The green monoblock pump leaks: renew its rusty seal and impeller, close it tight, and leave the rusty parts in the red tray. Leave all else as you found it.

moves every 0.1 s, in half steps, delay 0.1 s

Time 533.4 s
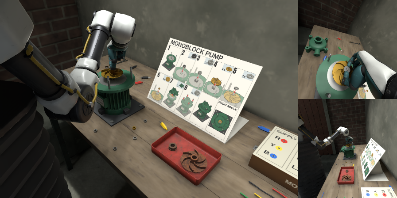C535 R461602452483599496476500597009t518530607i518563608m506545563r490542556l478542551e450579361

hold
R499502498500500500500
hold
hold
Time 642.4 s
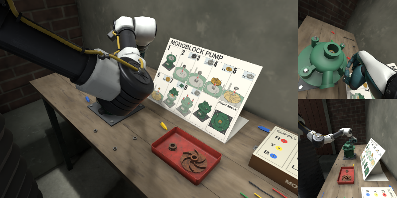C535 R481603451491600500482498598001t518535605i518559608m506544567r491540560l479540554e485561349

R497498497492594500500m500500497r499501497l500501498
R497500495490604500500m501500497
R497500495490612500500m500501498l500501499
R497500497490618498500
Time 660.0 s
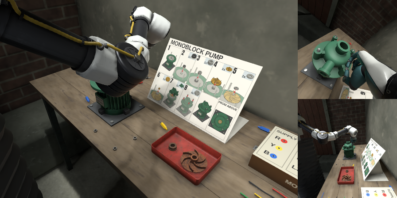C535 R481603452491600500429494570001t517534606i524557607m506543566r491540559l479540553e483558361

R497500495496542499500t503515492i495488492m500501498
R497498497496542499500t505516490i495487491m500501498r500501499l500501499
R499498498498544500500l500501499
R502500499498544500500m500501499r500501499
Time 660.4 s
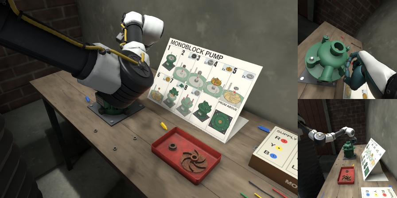C535 R481603451492600500453496588001t517535606i520557608m506544563r490541557l478541552e485559353

R502500499496542501500r500501499
R500502498496542501500
R500502498496544499500
R501500496496544499500
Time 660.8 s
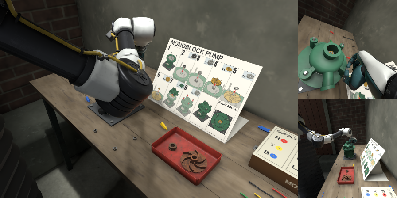C535 R481603451491600501482498598002t518534606i518558608m506545563r490542556l478542551e485562348

R501500496496544499500
R501500496496544499500
R499500496496544501500
R499500496496544501500
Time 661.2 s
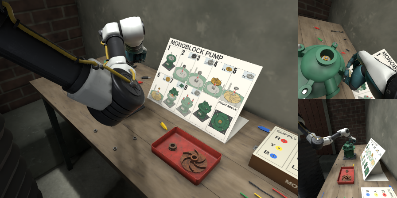C535 R481603451491600501514500599002t518534606i518558608m506545563r490542556l478542551e481567347

R501500496496544499500
R501500496496544499500
R499500496496544499500
R499500496496542501500
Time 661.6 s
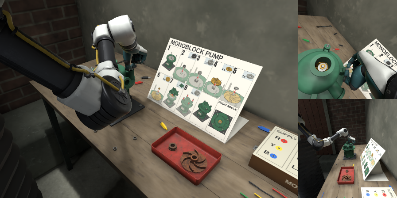C535 R481603451491600501543503590002t517534606i518558608m506545563r490542556l478542551e473572349

R501500494496532501500
R499496498500496500500
hold
hold
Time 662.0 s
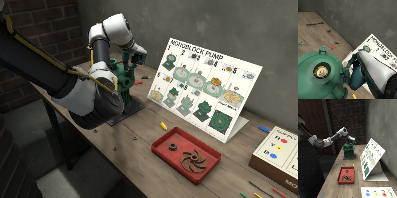C535 R481603451491600501552504586002t517534607i518558608m506545563r490542556l478542551e469574351

hold
hold
Rt504515492i503487492r500501500
Rt502507497i501494497
Rt500499500i500501500r500499500
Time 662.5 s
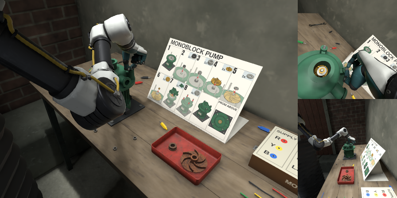C535 R481603451491600501551504586002t517534607i518558608m506545563r490542556l478542551e470574351

Rt500497500i500503500r500499500
Rt500495500i499505500
Ri499506500m500499504r500500503l500499503
Rm500499506r500499504
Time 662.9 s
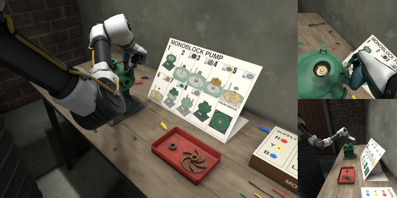C535 R481603451491600501552504586006t517532607i518561608m506545563r490542556l478542551e470574351

Rt501499500m500500506r500497504l501498506
Rt501498500i500502500m500500506r500499506
R498480500t500498500m500500505l500500503
R497460497m500499504l500500502
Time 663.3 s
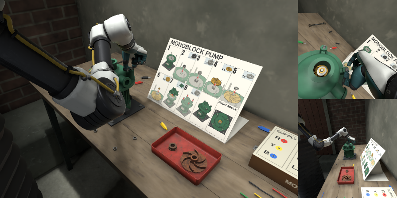C535 R481603451491600501552504586011t517529607i517565608m506544570r490539562l479539557e470574351

R495452472502504500500r500500502l500500502
R493460438502510500500
R487482410502512500500
R481506401504512501500
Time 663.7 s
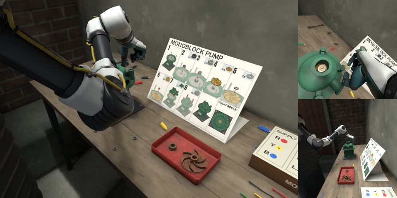C535 R480595445491600502555503584012t517527607i518566608m506543574r490540565l479540559e477570346

R478530400503512503500
R475544403503510505500
R475556409503508505500
R478562416503506503500
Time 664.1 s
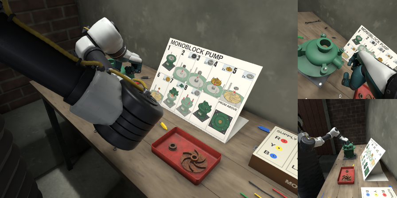C535 R477601424490599506562501579012t517527607i518566608m506543574r490540566l479540559e490560324

R479568420503504503500
R479574420503502503500
R481576425501502502500
R481578425501502502500
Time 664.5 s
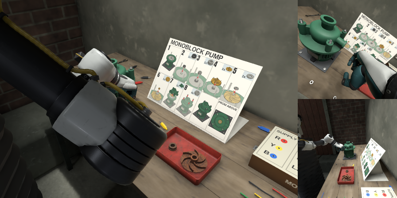C535 R473615407488599510564500577012t517527607i518566608m506543574r490540566l479540559e488560306

R484580430
R487578435502498500500
R490566448
R492548465
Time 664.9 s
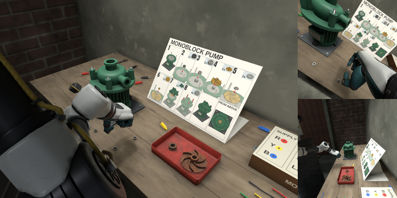C535 R470632392487599511565500576012t517527607i518566608m506543574r490540566l479540559e474565290

R494526484
hold
hold
hold
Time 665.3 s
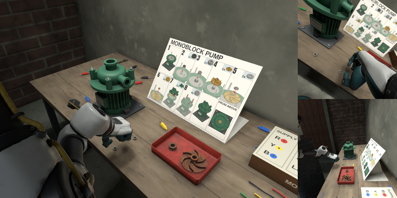C535 R469639386487599511564500577012t517527607i518566608m506543574r490540566l479540559e469567286

hold
hold
R499498504
hold
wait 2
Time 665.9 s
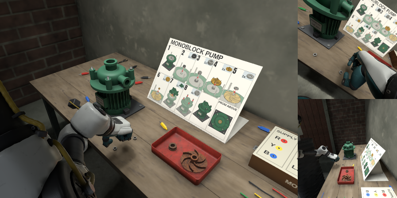C535 R469639387487599511564500577012t517527607i518566608m506543574r490540566l479540559e469567286

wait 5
R495518505500506500500
R490538508500512500500
R490550508500512500500
R493550504500508500500
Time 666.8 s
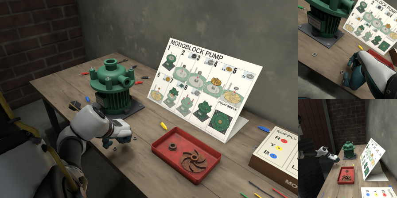C535 R468643387487598512567500574012t517527607i518566608m506543574r490540566l479540559e463571287

R497542503
R498528501
hold
R498502500
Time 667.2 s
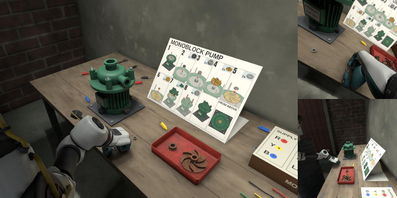C535 R468652388488598512570500571012t517527607i518566608m506543574r490540566l479540559e457576290

Rt500505500i500495500
hold
Ri500495500
Ri501495500
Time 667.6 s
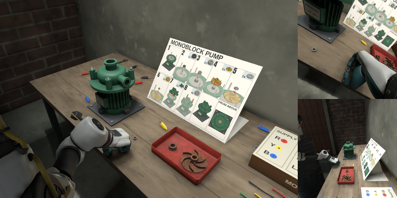C535 R468653388488598513570500571007t517531606i518563608m506543574r490540566l479540559e457576290

Ri501495500
Rt501502500i501495500
Rt500502500i500499500
Rt500501499i500498499
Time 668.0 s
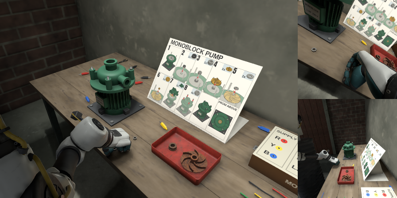C535 R468653388488598513570500571003t517532606i519558608m506543574r490540566l479540559e457576290

Rt500503498i500496497m500500498r500501498l500500498
Rt501505497i501494496m500500497r500500497
Rm500500497l501500497
Rt500505498i501493497m500500497r500500497
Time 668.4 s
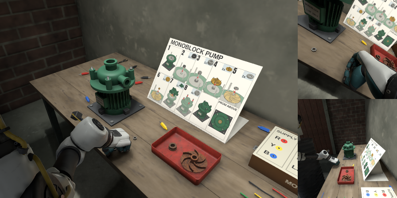C535 R468653388488598512570500571002t518534606i518558608m506543572r490541564l478540558e457576290

Rm500500497r500500497l501501498
Rm500500497l500500498
Rm500500497r500500497l500500498
R498498501
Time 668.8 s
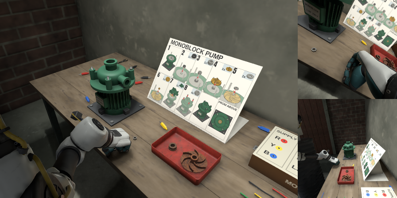C535 R468653388488598513570500571002t518534606i518557608m506543568r491540561l479540555e457576290

R500486502m500500497r499501497l500501498
R497472503500496500500
R491448512500482500500t500504498i501494497m500501498l500501498
R481428526500466500500t500502499i501496498r500501499
